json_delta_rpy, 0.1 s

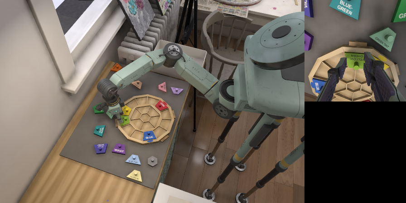R 749 83 84, -12 -5 -99, 41 -91 0, 38. Base. Camera 492 725 1172, 8 -57 -82, -99 -16 2

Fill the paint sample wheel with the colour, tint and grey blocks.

{"arm": {"position": {"x": 22.7, "y": 13.2, "z": -0.4}, "rotation": {"roll": 0.6, "pitch": -1.4, "yaw": 4.3}}}
